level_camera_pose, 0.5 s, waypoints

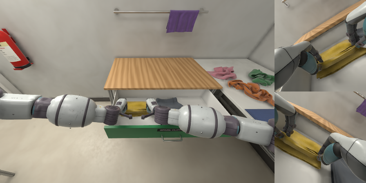R 85 618 475, -9 96 27, -5 -28 96, 0, tips 24 52 152, 26 71 155, 5 66 153. L -96 617 474, 8 96 27, -2 27 -96, 1, tips 17 -50 151, 30 -70 154, 5 -73 155. Base. Head 0 42. Camera 673, 0 67 74, 100 0 0
R521654369491596527495472596000t500500500i500500500m500500500 L476654369508596527498527404001t500500500i500500500m500500500 B500500500 E500500

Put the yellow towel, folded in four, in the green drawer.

R522656368491596525494474596000t502528487i503476489m501492497 L475656367507597525497525403000t508473488i499518493m501512494 E500499
